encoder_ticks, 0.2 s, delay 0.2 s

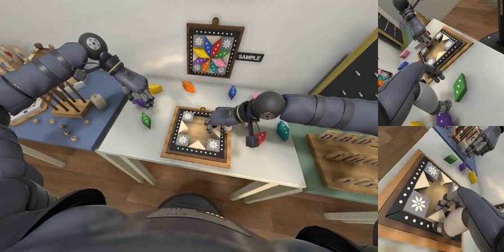R joints 90 47 -102 126 76 -43 1, 416 -58 40, 13 -2 -99, 18 98 0, 23, tips 16 26 124, 24 62 125, 6 66 126, -10 43 56, -22 42 51. L joints 76 63 -71 98 118 -82 -67, 470 258 98, 1 0 -100, 18 98 0, 50, tips 15 -15 124, 24 -79 126, 7 -79 125, -10 -40 66, -22 -39 60. Torso joints 591. Base. Camera 121 10 491, 56 8 -83, 14 -99 0
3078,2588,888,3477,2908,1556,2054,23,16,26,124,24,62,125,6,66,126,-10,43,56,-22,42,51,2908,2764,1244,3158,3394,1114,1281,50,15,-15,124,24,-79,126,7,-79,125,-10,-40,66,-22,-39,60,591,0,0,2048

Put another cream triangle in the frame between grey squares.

3072,2591,886,3478,2902,1559,2054,9,16,35,122,23,59,124,6,60,124,-11,43,56,-21,42,51,2908,2764,1244,3158,3394,1114,1281,50,15,-15,124,24,-79,126,7,-80,125,-10,-40,66,-22,-39,60,591,0,0,2048
